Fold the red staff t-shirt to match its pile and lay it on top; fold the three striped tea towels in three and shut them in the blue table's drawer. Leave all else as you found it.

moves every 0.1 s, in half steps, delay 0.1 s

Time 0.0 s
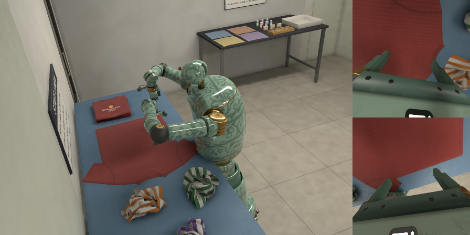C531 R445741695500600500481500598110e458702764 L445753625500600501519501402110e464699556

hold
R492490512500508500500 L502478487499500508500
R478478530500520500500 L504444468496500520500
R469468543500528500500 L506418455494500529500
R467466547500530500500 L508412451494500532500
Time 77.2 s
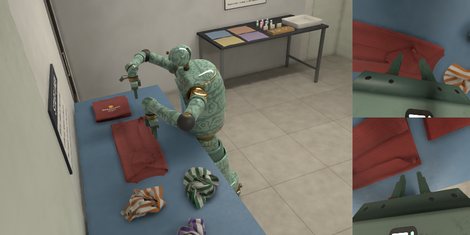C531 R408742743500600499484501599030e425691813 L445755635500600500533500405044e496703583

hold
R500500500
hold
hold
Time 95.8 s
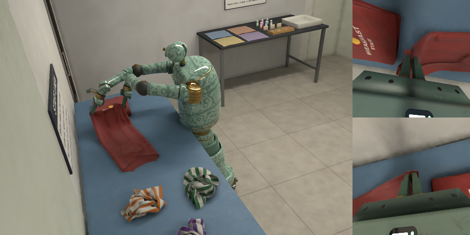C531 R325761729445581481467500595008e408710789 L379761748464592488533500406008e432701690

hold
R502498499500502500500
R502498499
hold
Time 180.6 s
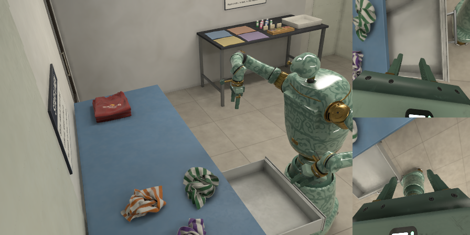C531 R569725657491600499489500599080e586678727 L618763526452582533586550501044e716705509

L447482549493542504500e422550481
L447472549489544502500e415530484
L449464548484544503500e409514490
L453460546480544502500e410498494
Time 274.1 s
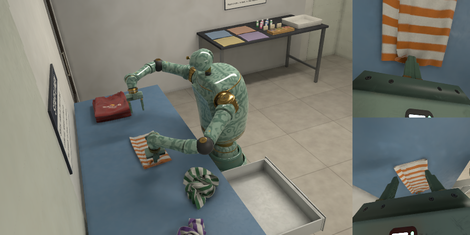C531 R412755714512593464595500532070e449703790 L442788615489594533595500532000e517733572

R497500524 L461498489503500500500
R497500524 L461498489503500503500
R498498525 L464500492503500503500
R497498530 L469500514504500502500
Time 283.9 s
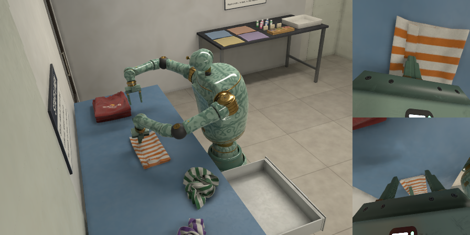C531 R406755743512593465595500532070e458705803 L413789671480594529594510532000e484736614

R498498515 L481498551511500506500
R496496514 L481496551509502508500
R496498514 L483498550509502508500
R496500514 L483498550511500506500
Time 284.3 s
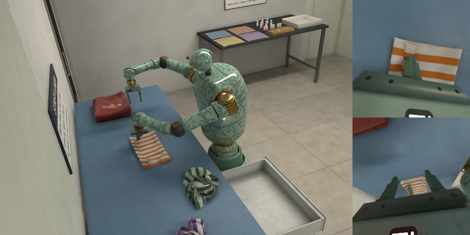C531 R405755746512593465595500532070e459704804 L409789682476590536594512532000e482737622

R496500514 L481498551511500506500
R498500513 L483498547511502506500
R499498508 L489498530
L498498510503500503500
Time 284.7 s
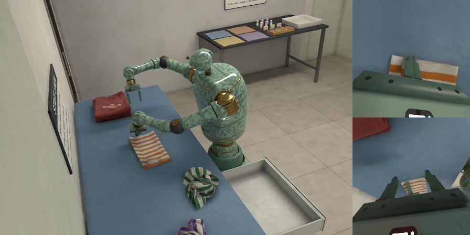C531 R404755749512593465595500532070e459704805 L405789692473586543594513532000e482738631

hold
hold
hold
hold
hold
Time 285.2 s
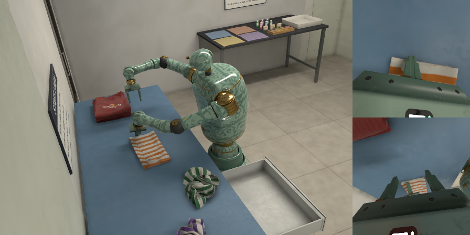C531 R404755749512593465595500532070e459704805 L405789693473586544594514532000e482739632

hold
hold
R500500494500500500497 L508472491499500496510
R502500490 L515444481498500494500
R502498487499500498496 L520430474496498493500
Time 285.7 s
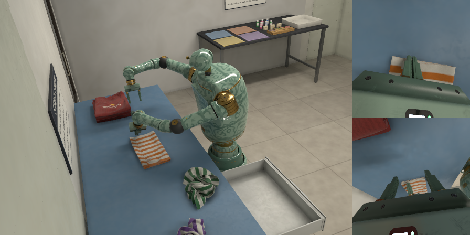C531 R403755749512593465595500532067e459704804 L406785692474586543594512532010e481738630

R505500485498498501496 L523438472496502493503e497472466
R508506472501484504500 L525460462493514495500
R511512458504472507500 L529484451490526498503
R513514451505464509500 L532498445489532502500
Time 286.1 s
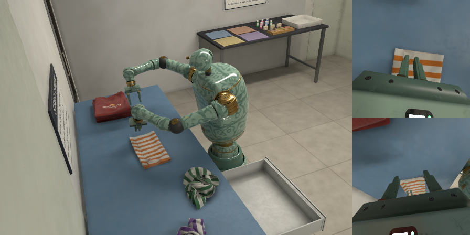C531 R405756744513593466592501539063e458704803 L410775685479589541596511526016e481732622

R515514450505464509496 L532500445487536503503
R515514450505464509500 L533500447487536501500
R515514450505464509500 L532500445487534501503
R513516451504464510500 L531500444486534502500
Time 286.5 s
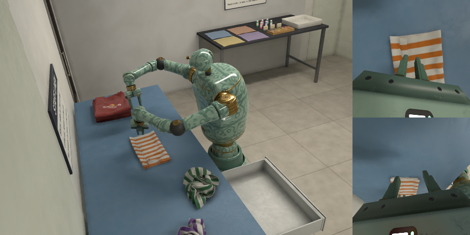C531 R407759733515595474578505562059e453703797 L417775673487592537599513500022e483729613

R513516451504464510496 L531500444486534502500
R513514451505464509500 L531498444489534502500
R513514451505464509500 L532500445489534502505
R513514451505464509500 L532498445486534502500
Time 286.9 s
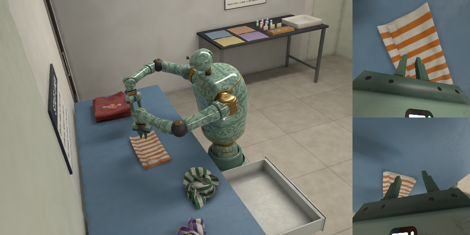C531 R410763723515597481559507581055e448703789 L423775661494595530596515474027e485725604

R513514451505464509495 L532498445486534502503
R513514451505464509500 L531498444487534501500e518488469
R513514451504464510500 L529500442487534501503e519488467
R512514450504464510500e486492457 L529500442486534502500
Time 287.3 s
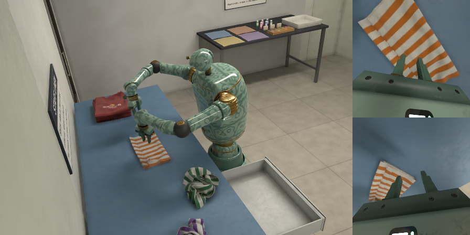C531 R412766713513598488535507594050e444702780 L430775649499598522586512450033e489721597

R512514450505464509496 L531498444486534502503
R512512450505464509500 L531498444487534503500
R513516451505464509500 L531498444489534502503
R512516453505464509500 L529498445487534501500
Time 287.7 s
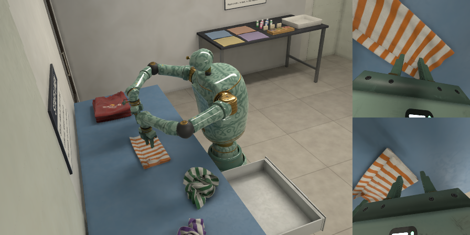C531 R415770702508599494508505600046e441701770 L436775637500599512570509429039e493717589

R510514451504466510496 L529498445486534502503
R512512450504466510500 L529498445486534502500
R512516453504466510500 L528502447489532502500
R508532469502474509500 L518520466493524501500
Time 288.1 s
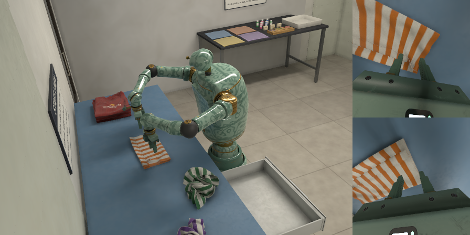C531 R417773692502600499482501598042e439701759 L442775626500600502550502414042e499713583

R504548486500482506500 L507540486497518500500
R502556496498486504500 L502550499499516498500
R502552499498490504500 L500546500500514500500
R503532497500494503500 L503530500
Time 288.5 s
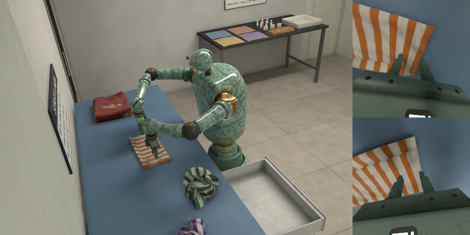C531 R417784688498600499468500595042e438707754 L443785622500600500537500407042e501716581

hold
R500500500
hold
L500498500
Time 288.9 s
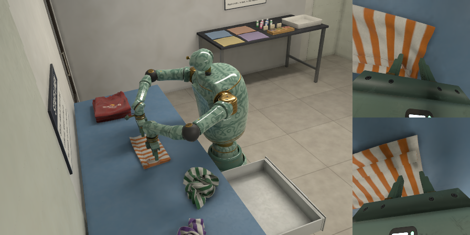C531 R418786688498600499467500595042e438708754 L443786622500600500536500407042e501717581

hold
hold
R501498502 L500496500
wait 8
R502504499 L500504500
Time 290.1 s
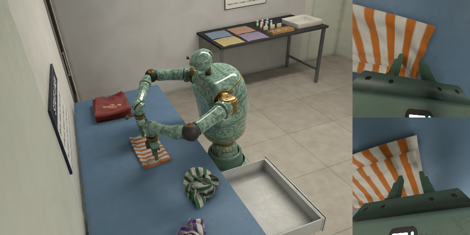C531 R418786688498600499468500595042e438708754 L443786622500600500536500407042e501717581

R502514496 L498514501
R502522493 L498522501
R501526492 L497526503
R502522493 L500522503
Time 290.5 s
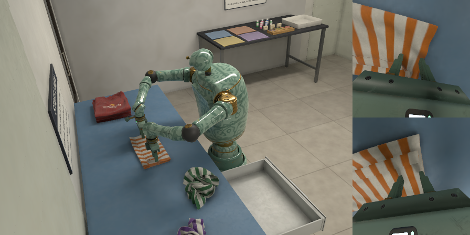C531 R418790687498600499468500595042e438709753 L443789622500600500536500407042e500718582

R502512496 L501514502
R502506499 L501506502
R501504502 L501504502
R501506502 L500504500
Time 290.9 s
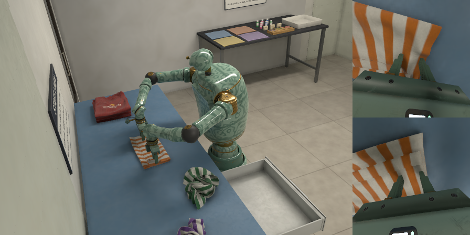C531 R418792686498600499468500595042e438712751 L443792623500600500536500407042e500720582

R500506500 L500504500
R500506500
hold
hold
L501504502
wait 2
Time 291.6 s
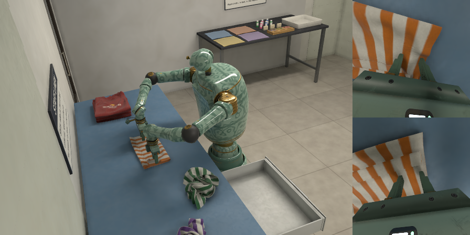C531 R418793686497600499468500595042e438712751 L442792623500600500536500407042e500720582

R502504499498500501490 L500504503500500500490
R502504496 L500504506
R502504493500500500490 L498504507500500500490
R503504492500500500490 L498504510502500499490
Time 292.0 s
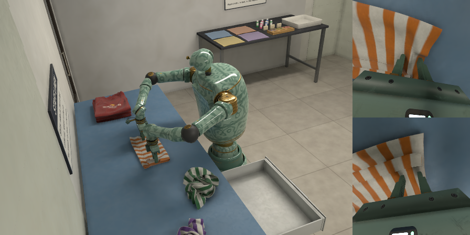C531 R418793686497600499468500595029e438712751 L442792624500600499536499407023e499720583

R505504490500500500490 L498506510503500500490
R505504490499500498490 L498504510501500502490
R505504490499500498490 L499504508500500500493
R503504492500500500493 L498506510500500500493
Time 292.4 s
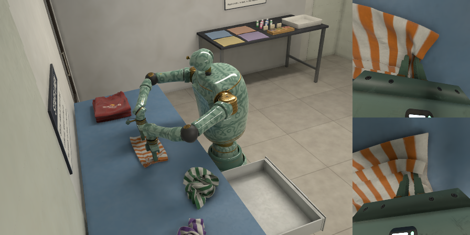C531 R419793684497600499468500595010e438712749 L442792625500600500536500407006e498720584

R503504495500500500495 L498504507
hold
R503504497
hold
hold
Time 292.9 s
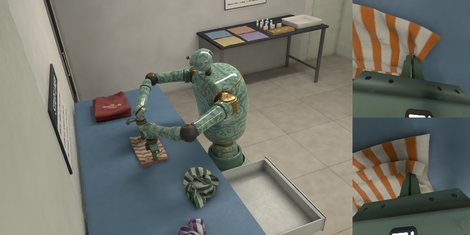C531 R419793683497600499468500595003e438712748 L441792626499600500536500407005e498720585

hold
R502484499500500497500 L500486503502500499500
R503464497 L500468503
R502450496500498497500 L500454503502502499495
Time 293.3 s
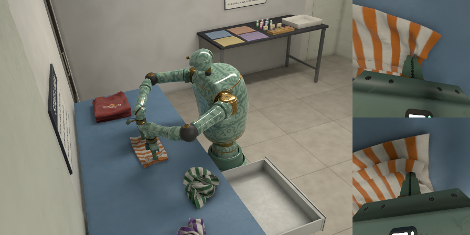C531 R419791683498600499468500595002e438712748 L441790627500600500536500407004e498720585

R505448496502498496500 L500450503
R500442494 L494444502
R498438494 L490440501500502500500
R497434497 L489436499
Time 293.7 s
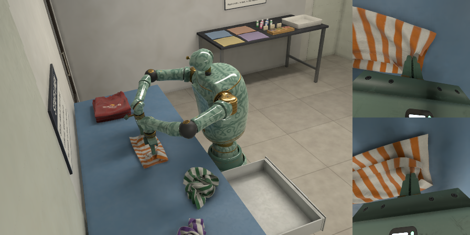C531 R419779682500600500467500594002e438705748 L440779627500600501535500406002e497714584

R497434497 L492434499500502500500
R497434497 L489434499500502500500
R498434494 L487434498
R499434496499502498500 L487436498499502498500
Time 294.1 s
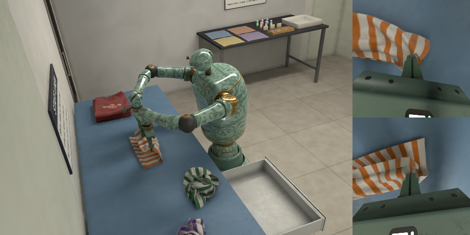C531 R418766681500600500467500594002e439697748 L438766627500600501533501406002e497706585

R499440496 L490440501
R499462498 L496462501500502500500
L499486498
R500498500
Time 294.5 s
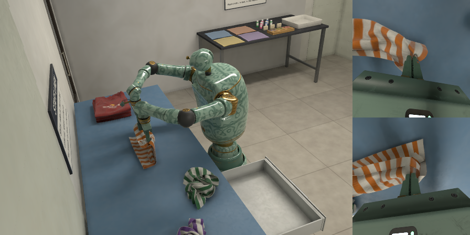C531 R418756680500600499467501595002e441691748 L436756627501600501532500405002e496699587

L500498500
hold
hold
L501500502
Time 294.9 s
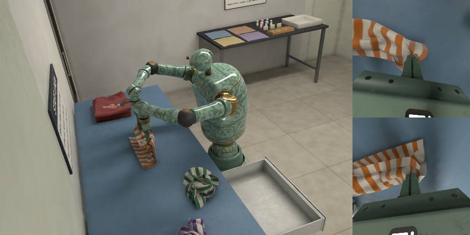C531 R418756680500600499467501595002e441691748 L436756627501600501532500405002e496699587

hold
hold
hold
L503500500
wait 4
R512512508498500513500 L517510504495500512500
R524524516493500525500 L534522505490500525500
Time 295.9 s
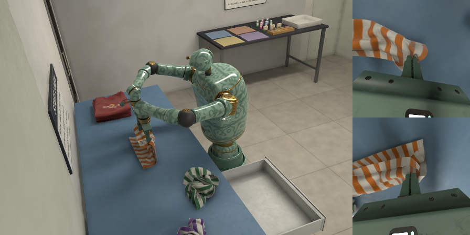C531 R418756680500600499468501595002e441691749 L436756627500600500532500405002e497699586

R534526518489500530500 L543526507489500530500
R534524518489500530500 L543524510489500530500
R531526518491500529500 L542526508489500530500e529520472
R529528515491498529500 L538526507491500529500e527522473
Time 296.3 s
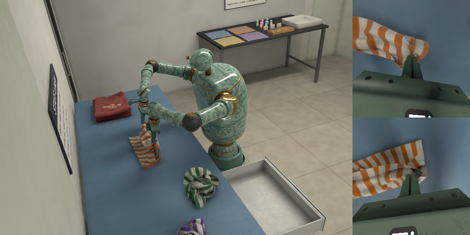C531 R423761684480598494468500595002e441692757 L444761628481598493532500405002e503702579

R519530510491498529500 L527530503490500528500e517522483
R508534506490498528500 L514534501490498528500
R498538504491498526500 L506536500491498526500
R497538503490498525500 L503536500491498524500
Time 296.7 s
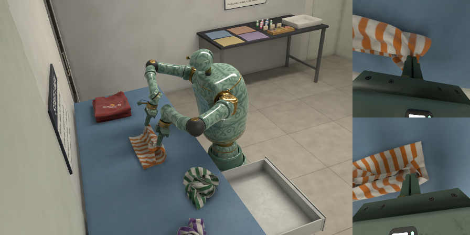C531 R427768686460591486467500594002e441694760 L449767629460591486533499406002e507706575

R493538498493498519500 L495538497493498519500
R485538495496498511500 L486540496496498511500
R476540491498500507500 L478540493498498507500
R478538493498500507500 L479536492498498507500e491512508
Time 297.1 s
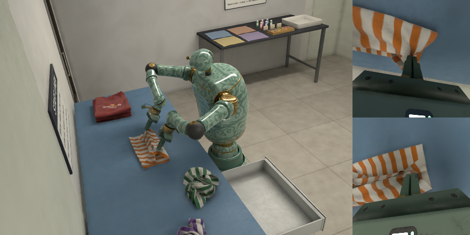C531 R426776685449584482466500594002e439699759 L448776628449584481535500406002e506712576

R488522495 L489522494
R497506500 L497506500
hold
hold
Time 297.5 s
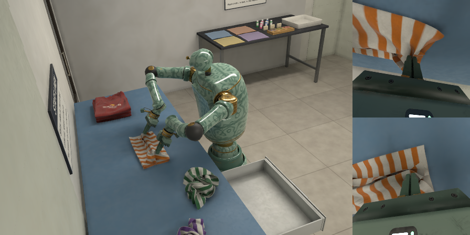C531 R422781684446582481466499594002e439703757 L445781627447582480536500407002e505713577

hold
hold
hold
hold
